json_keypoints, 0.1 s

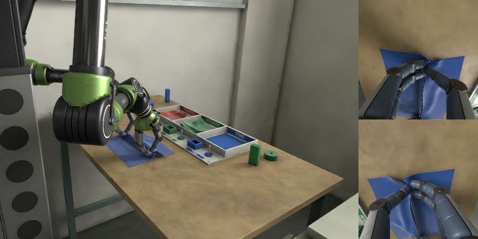R 282 -68 26, -3 0 -100, -100 1 3, 0, tips 0 -19 143, 12 -7 143, -12 -5 144. L 283 125 25, -2 0 -100, 100 -1 -2, 0, tips 0 18 142, 12 5 143, -12 6 143. Base. Camera -203 -893 513, 56 75 -35, 81 -59 4
{"right": {"points": [285.3, -67.9, 145.6, 292.2, -68.3, 25.3, 272.2, -68.1, 25.9], "thumb": [0.0, -19.4, 142.9], "index": [11.5, -6.5, 143.0], "middle": [-11.5, -5.2, 143.5]}, "left": {"points": [285.8, 124.8, 145.4, 292.9, 124.7, 25.2, 272.9, 124.9, 25.7], "thumb": [0.0, 17.8, 142.2], "index": [11.5, 4.6, 143.1], "middle": [-11.5, 6.2, 143.0]}, "base": [0.0, 0.0, 0.000]}

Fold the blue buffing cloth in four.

{"right": {"points": [302.4, -66.3, 188.4, 309.1, -66.8, 68.1, 289.1, -66.5, 68.7], "thumb": [0.0, 1.1, 133.8], "index": [11.5, -18.6, 135.3], "middle": [-11.5, -19.5, 135.1]}, "left": {"points": [302.9, 123.4, 187.9, 309.9, 123.2, 67.7, 289.9, 123.4, 68.2], "thumb": [0.0, -0.1, 134.2], "index": [11.5, 16.8, 135.4], "middle": [-11.5, 18.9, 135.5]}, "base": [0.1, -0.1, 0.000]}
